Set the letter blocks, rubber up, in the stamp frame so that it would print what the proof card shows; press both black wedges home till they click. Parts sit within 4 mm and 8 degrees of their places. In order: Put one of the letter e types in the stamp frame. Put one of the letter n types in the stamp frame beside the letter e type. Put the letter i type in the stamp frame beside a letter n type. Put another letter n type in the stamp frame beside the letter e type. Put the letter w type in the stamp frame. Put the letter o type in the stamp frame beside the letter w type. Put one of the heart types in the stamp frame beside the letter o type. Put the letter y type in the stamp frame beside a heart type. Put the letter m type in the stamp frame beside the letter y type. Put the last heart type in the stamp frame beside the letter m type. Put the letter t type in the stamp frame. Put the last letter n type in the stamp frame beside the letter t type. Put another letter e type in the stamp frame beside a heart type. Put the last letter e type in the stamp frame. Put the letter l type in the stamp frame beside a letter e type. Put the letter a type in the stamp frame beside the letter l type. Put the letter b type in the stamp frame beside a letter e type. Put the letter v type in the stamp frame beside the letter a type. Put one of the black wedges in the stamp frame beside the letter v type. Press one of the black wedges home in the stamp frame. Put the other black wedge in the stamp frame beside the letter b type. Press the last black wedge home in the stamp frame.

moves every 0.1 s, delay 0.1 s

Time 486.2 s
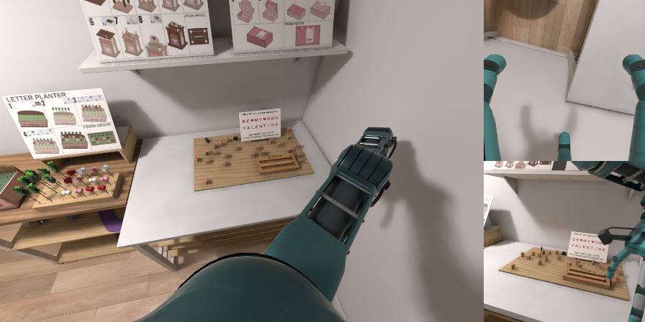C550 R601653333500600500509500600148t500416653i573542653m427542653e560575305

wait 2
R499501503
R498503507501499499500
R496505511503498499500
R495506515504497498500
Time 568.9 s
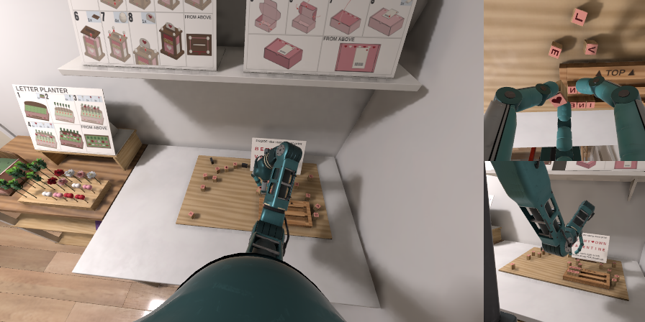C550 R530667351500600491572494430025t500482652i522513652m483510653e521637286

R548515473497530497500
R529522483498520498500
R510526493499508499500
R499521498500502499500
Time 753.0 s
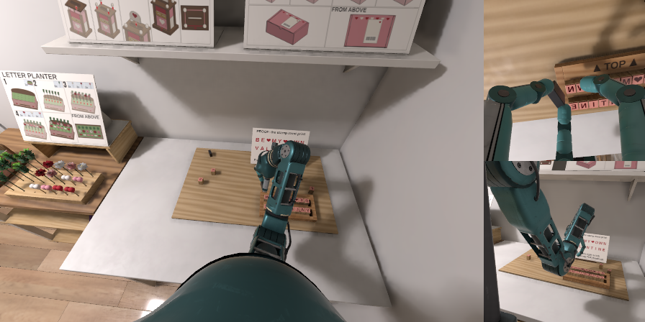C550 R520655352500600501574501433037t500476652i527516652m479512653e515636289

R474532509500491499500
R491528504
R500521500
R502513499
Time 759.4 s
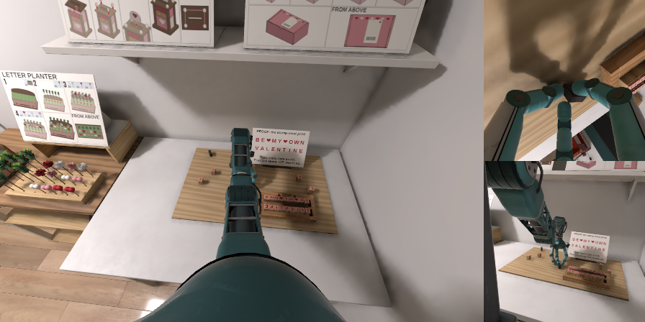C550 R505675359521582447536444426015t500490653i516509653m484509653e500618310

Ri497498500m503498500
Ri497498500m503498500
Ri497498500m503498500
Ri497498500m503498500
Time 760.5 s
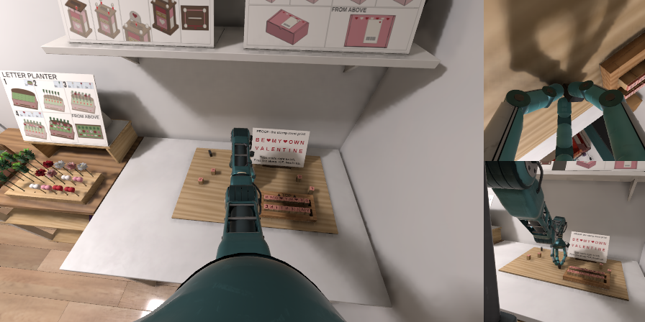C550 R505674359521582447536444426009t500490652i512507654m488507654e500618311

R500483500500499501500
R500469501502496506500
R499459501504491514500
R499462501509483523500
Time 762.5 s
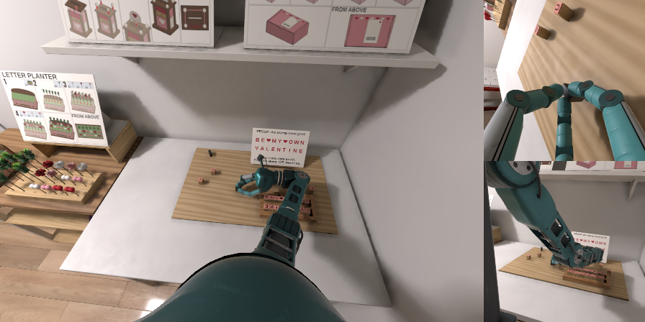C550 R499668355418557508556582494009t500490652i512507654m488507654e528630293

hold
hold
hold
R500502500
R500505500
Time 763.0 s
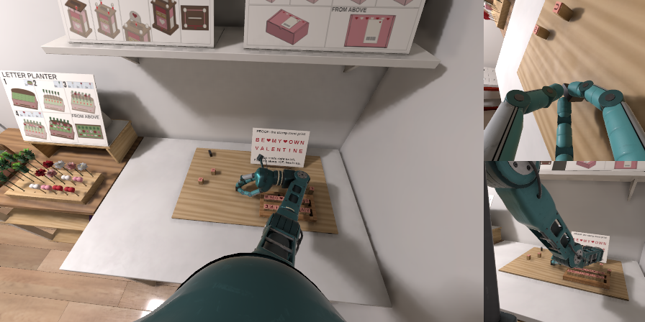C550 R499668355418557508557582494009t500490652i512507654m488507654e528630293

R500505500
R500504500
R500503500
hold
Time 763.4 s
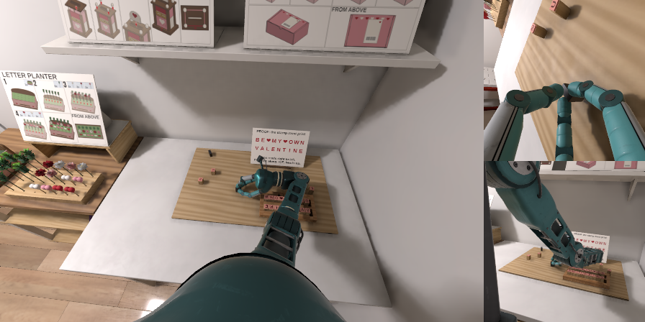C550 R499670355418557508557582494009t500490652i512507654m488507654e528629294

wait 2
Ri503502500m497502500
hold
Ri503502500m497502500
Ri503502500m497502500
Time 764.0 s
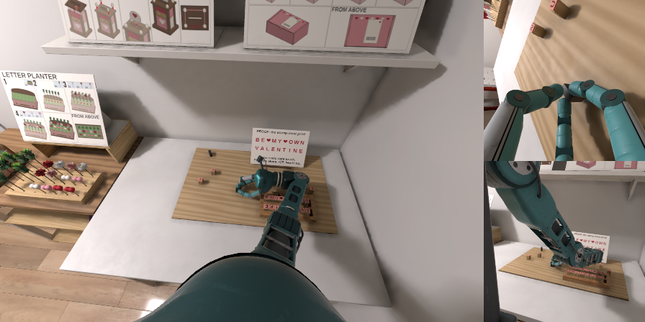C550 R499670355418557508557582494012t500490652i515508654m486508654e528629294

hold
Ri501501499m499501499
hold
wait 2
R500491500t500493500i498499500m502499500
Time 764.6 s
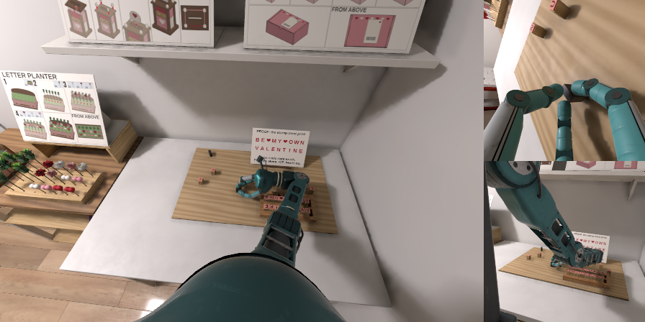C550 R499670355418557508557582494016t500490653i517510653m484509653e528629294

R500483500500500499500t500490500i501501500m499501500
R499478501499498492500t500491500
R497476504497497484500
R496479506494498473500
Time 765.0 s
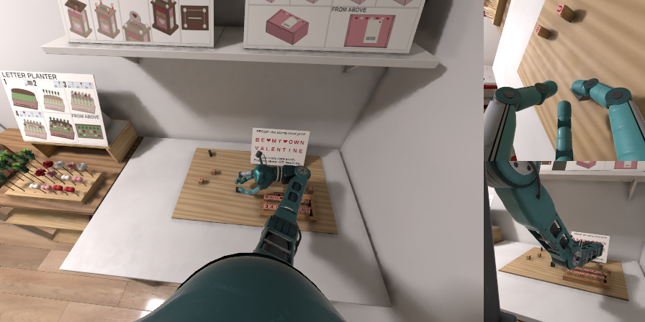C550 R499662356426567505567574494023t500480653i517510653m483510653e525631292

R495484507492501464500
R494488507490509461500
R494490507489519461500
R494493505490529466500
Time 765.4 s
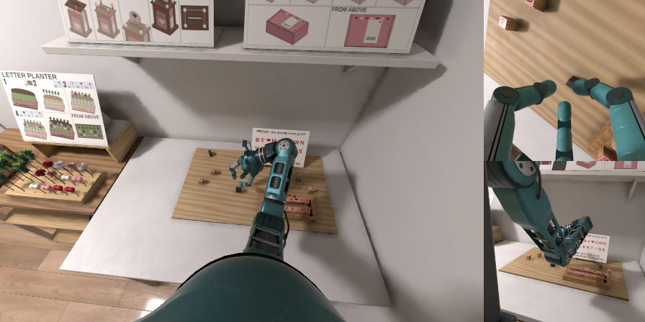C550 R498657358473596499593526475024t500479653i518510653m482510653e515631296

R494495504492537472500
R494499503494541477500
R494502502496540479500
R494505501497536478500
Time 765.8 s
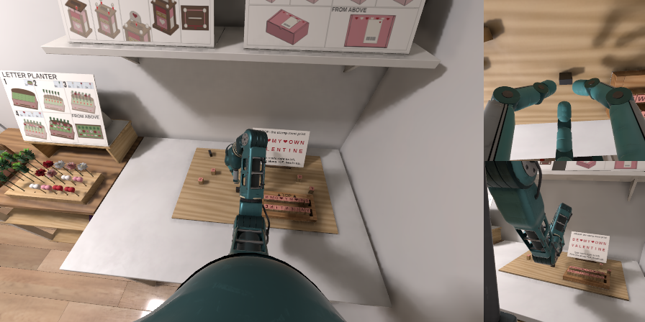C550 R496657360511599492561487422024t500479653i518510653m482510653e503633295

R495506500498531476500
R495507498499524472500
R495509497499517468500
R496510495499508462500
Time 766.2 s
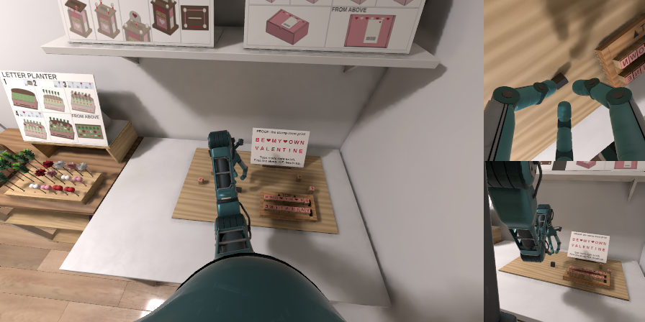C550 R495659359541590483526470408024t500479653i518510653m482510653e489632295

R496509493498500458500
R496509492497493457500
R497509492496489461500
R499507494497489471500
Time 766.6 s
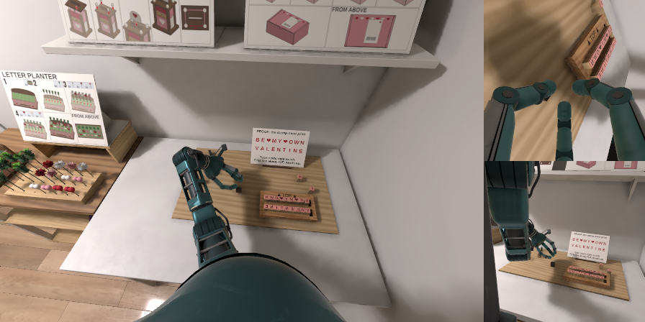C550 R495662356588545487509455411024t500479653i518510653m482510653e478632290

R499504497498492482500
R500502498499496491500
hold
hold
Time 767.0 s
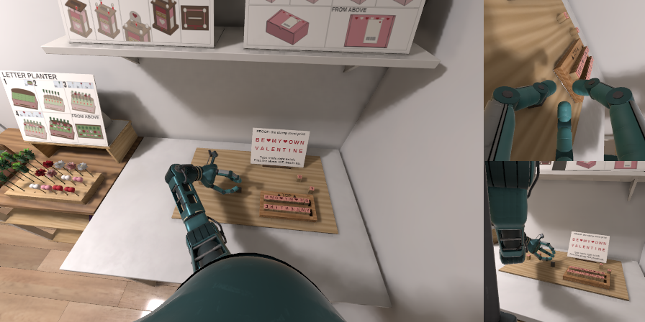C550 R495662355594534491508453412024t500479653i518510653m482510653e475634288

hold
R500508500
R500516500
R500518500
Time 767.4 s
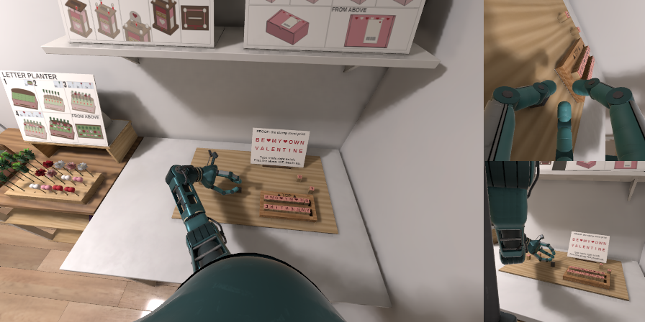C550 R495665355594534491508453412024t500479653i518510653m482510653e475633288

R500515500
R500511500
R500507500
R500504500
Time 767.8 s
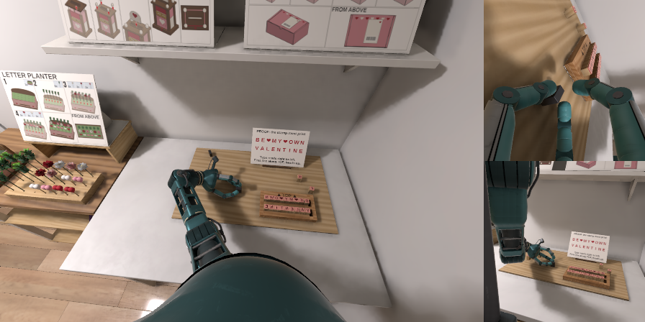C550 R495671355594534491508453412024t500479653i518510653m482510653e475633288

hold
hold
hold
Rt500505500m503498500
hold
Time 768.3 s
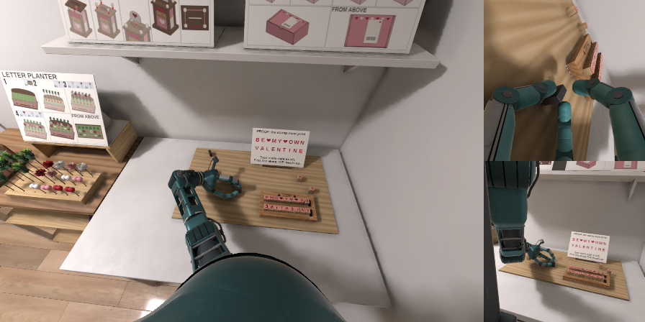C550 R495671355593534491509453412022t500482653i518510653m484509653e475633288

Rt500505500
Rt500503500m503498500
Rm503498500
Rm504498500
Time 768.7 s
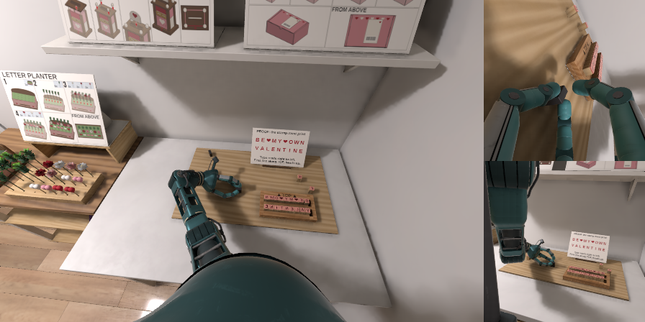C550 R495671355593534491509453412018t500485653i518510653m486508653e475633288

Rt500502500
Rt500503499m504498499
Rm505497498
Rt500504497m506496497
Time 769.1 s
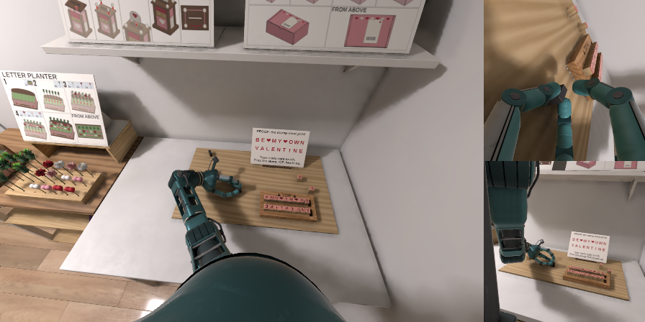C550 R495671355593534491509453412017t500485653i518510653m487507654e475633288

Rm507496496
Rt500504497
R500498500
R500491500
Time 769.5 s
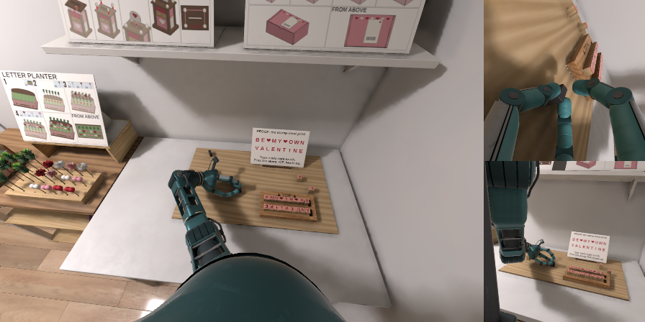C550 R495670355593534491509453412016t500485652i518510653m488507653e475633288

R500482500500501501500
R500471502502505509500
R499464504504509520500
R498465507504511534500
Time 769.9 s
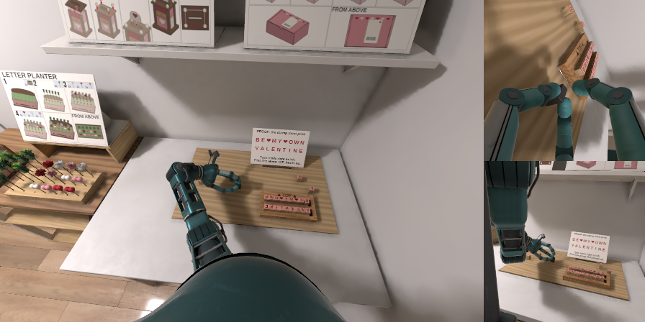C550 R494660356587548486509457410016t500485652i518510653m488507653e477632290

R497472508502509543500
R497478508499501543500
R496485506497492539500
R495490504496484535500
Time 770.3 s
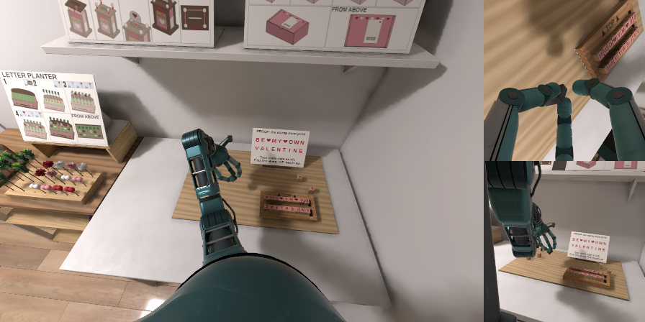C550 R491651359543589484531469410016t500485652i518510653m488507653e486629298

R495494502495478531500
R495499500495472529500
R494503499495468528500
R494509497494465528500
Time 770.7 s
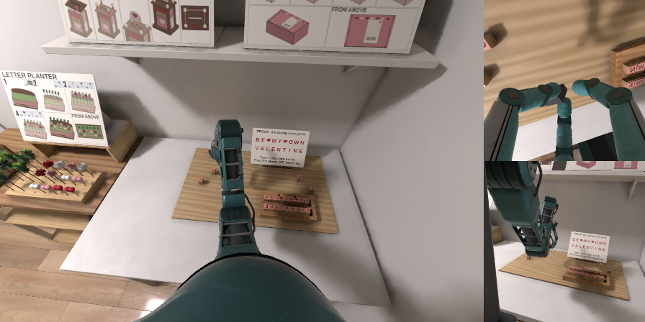C550 R487651359504599487578489439016t500485652i518510653m488507653e499629301

R495516495494463528500
R496527492493464526500
R496536491494468521500
R497537493496479513500
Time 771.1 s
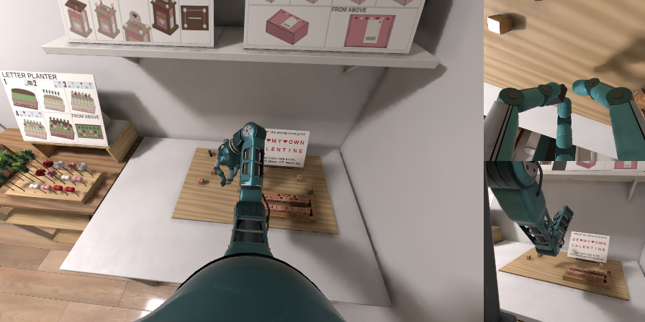C550 R485663355481595474597515484016t500485652i518510653m488507653e507626303

R499532496498491506500
R500523498
R500514499
R500507500501501499500
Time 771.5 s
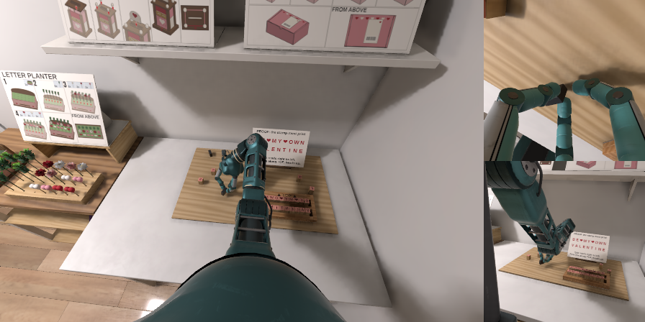C550 R485671355479594472598518488016t500485652i518510653m488507653e508626303

hold
hold
hold
R500501500
R500503500
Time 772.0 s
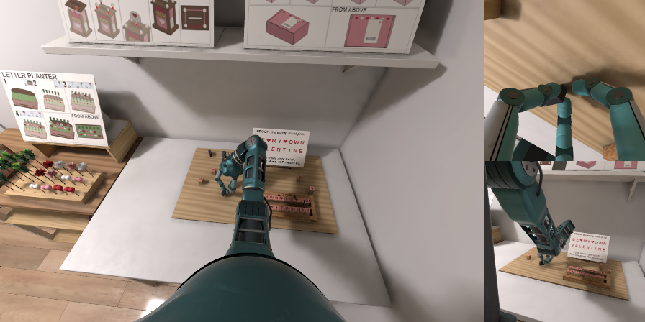C550 R485672355480594473598517487016t500485652i518510653m488507653e508626303

R500504500
R500504501
R500504501
hold
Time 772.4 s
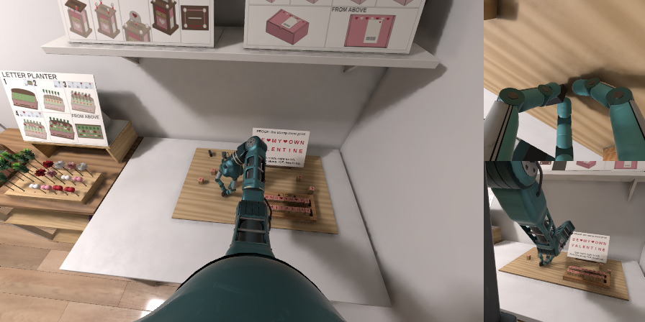C550 R485674355480594473598517487016t500485652i518510653m488507653e508626303

hold
hold
Rt500496500m497502500
Rt500496499
Rt500496499
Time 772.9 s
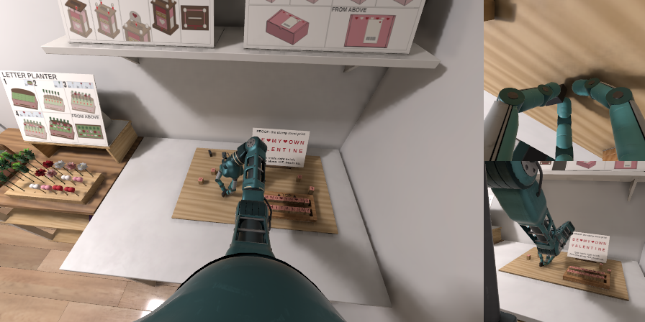C550 R485674355480594473598517487019t500482652i518510653m487508653e507626303

Rt500497500m497502500
Rt500499501m497502500
hold
hold
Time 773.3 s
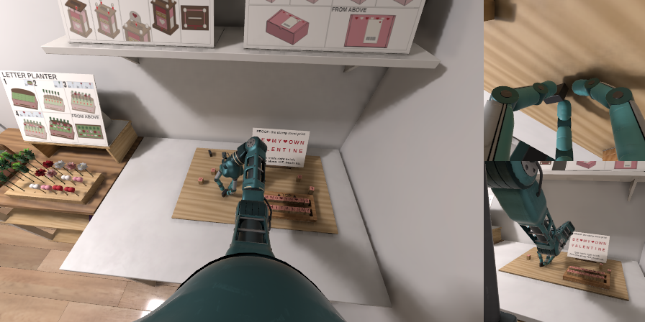C550 R485674355480594473598517487023t500480652i518510653m483510653e508626303

hold
hold
R500490500t500494501i504502500m495503500
R500481500500500499500t500488501i509505500m490506500
R497474501505503495500
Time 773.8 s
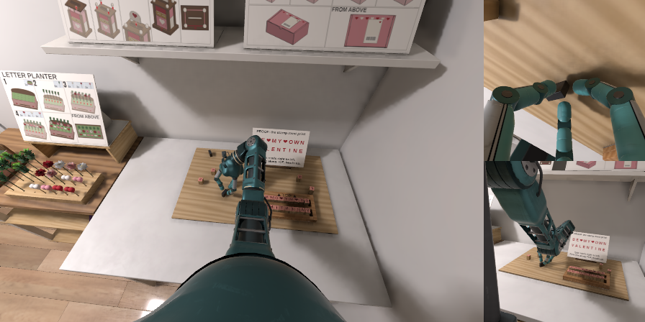C550 R485668355481595474598516487037t500472653i523513653m477513653e507626303

R494471501510508490500t500494500
R492475498512516490500
R491484495512523492500
R491495492512528496500
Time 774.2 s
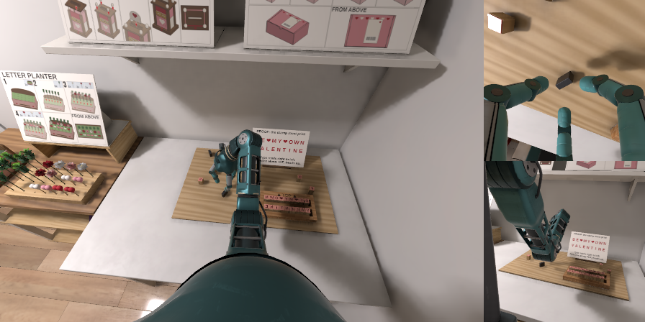C550 R482660355490599495592508463045t500469653i527515653m473516653e503633295

R491503491512529499500
R495508494508519500500
R498509498
R500506500
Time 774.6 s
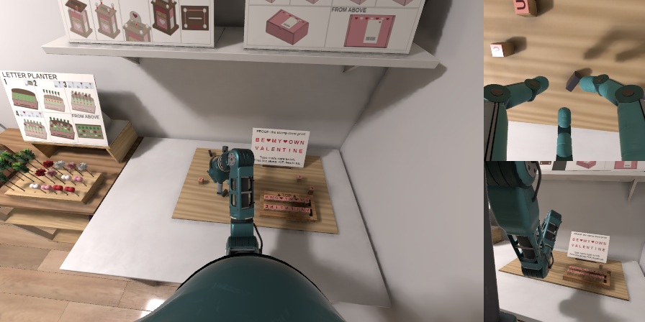C550 R480662353490599507582512444045t500469653i527515653m473516653e501641283

R500503500500500500500
hold
hold
R499508500
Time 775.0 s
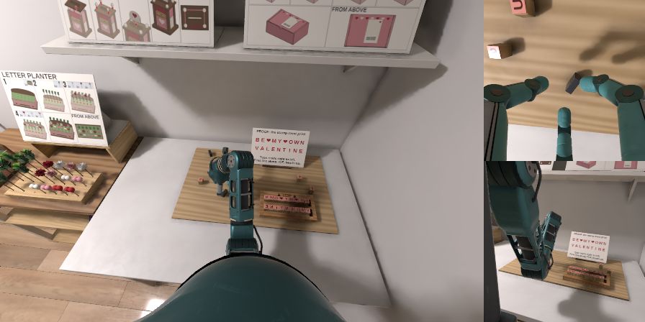C550 R480663353490599507582512444045t500469653i527515653m473516653e501641282

R499516501500501500500
R499518501
R499516501
R499512500
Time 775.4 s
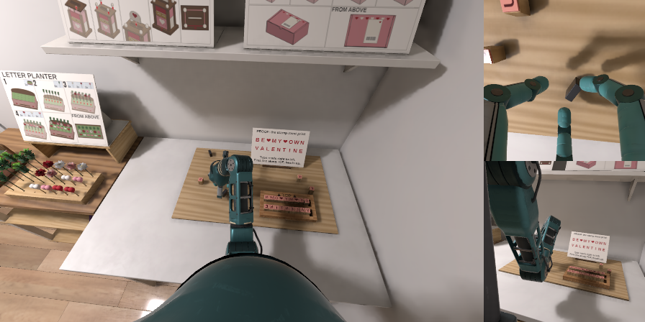C550 R479671353490599507581512443045t500469653i527515653m473516653e501643279

R499508500
R500503500
hold
hold
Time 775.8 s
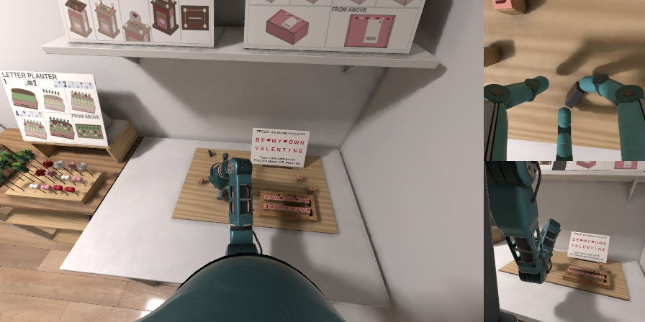C550 R479672353490599507581512443045t500469653i527515653m473516653e501643279

hold
Ri496497500m504498500
hold
Ri495497500m504498500
Rm504497500
hold
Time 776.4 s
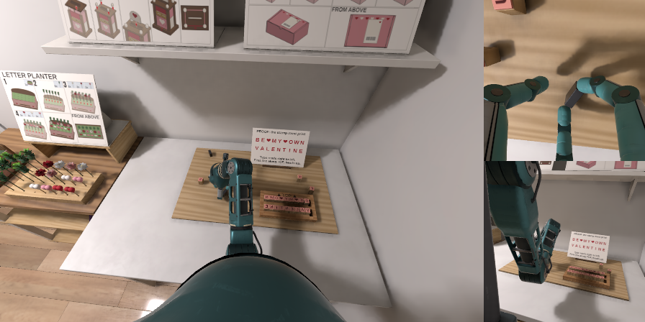C550 R479672353490599507581512443039t500469653i522513653m477514653e501643279

Ri497498499m504498500
Ri496498498m505497498
Ri494497498m506496498
Ri494496497
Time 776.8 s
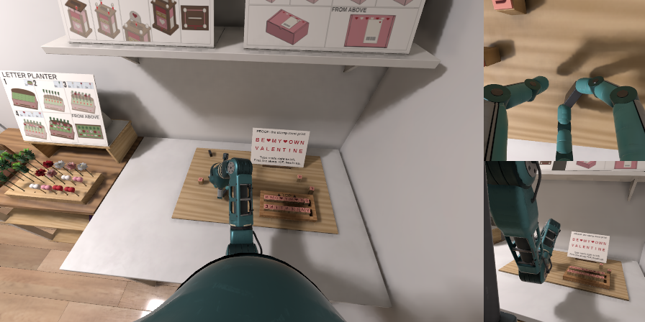C550 R479672353490599507581512443037t500469653i522513653m479512653e501643279

Ri493496497m506496497
hold
hold
R500491500
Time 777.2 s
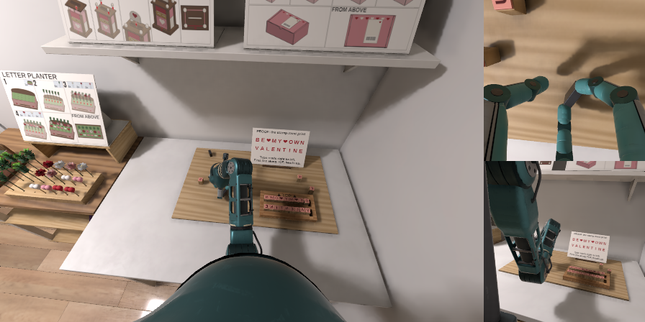C550 R479672353490599507581512443037t500469653i521512653m479512653e501643279

R501480501
R505467503500498498500
R512459507499495496500
R528462516498491494500
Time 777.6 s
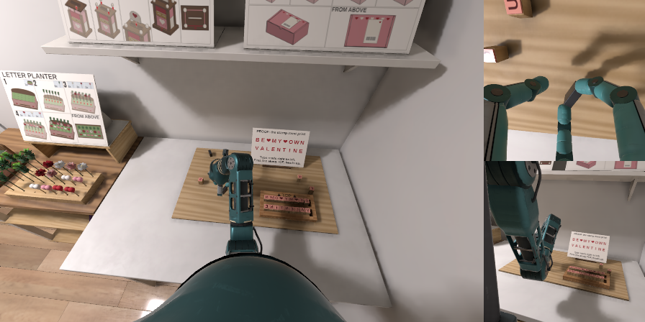C550 R481661354492599507583511445037t500469653i521512653m479512653e501639286

R544474523498487491500
R553489526504482488500
R554501526511477486500
R550507523516472482500
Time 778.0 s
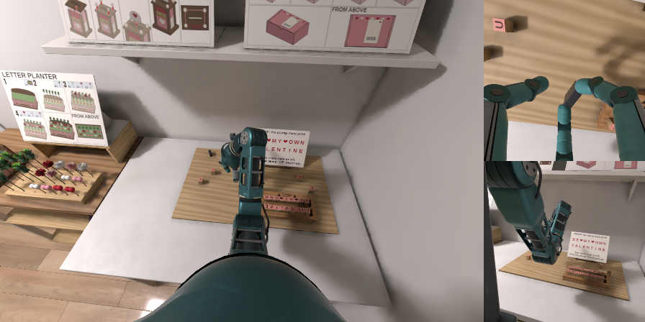C550 R500653364505599510594499465037t500469653i521512652m479512653e508631297

R544508519519469477500
R538508515520468474500
R533506512519467472500
R529504509516467471500
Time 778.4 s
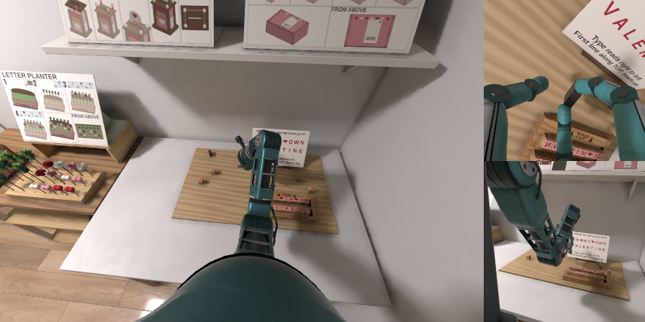C550 R519656373525587543595470505037t500469653i521512652m479512653e511635292

R526503506512466469500
R524502503508466468500
R522502501504465468500
R521500499500465469500
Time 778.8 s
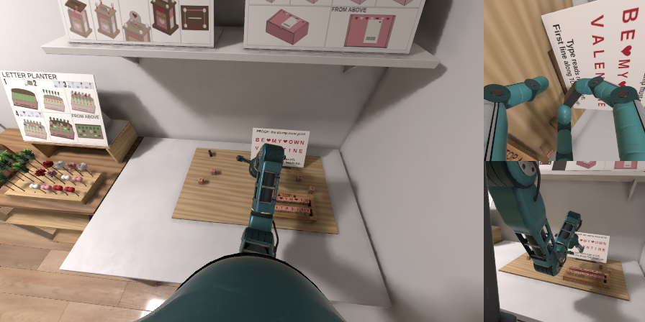C550 R532656376529562573553426542037t500469653i521512652m479512653e511639285

R520500497497465469500
R520500496493466469500
R519501494489466470500
R519501492485465472500
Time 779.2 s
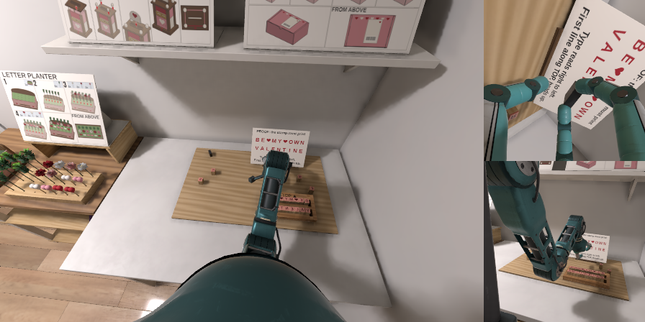C550 R540656374516559579489422561037t500469653i521512652m479512653e513640284

R519500489481466474500
R519499487478466476500
R519499484475466478500
R520498480472467481500
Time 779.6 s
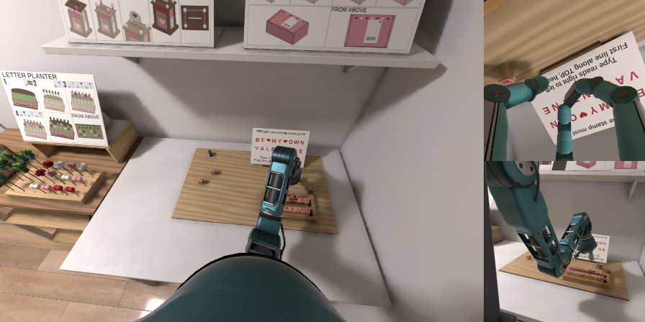C550 R549657368503579562434456560037t500469653i521512652m479512653e517636288

R522497475469468484500
R525496468468469488500
R528494461468470491500
R530493454473474493500
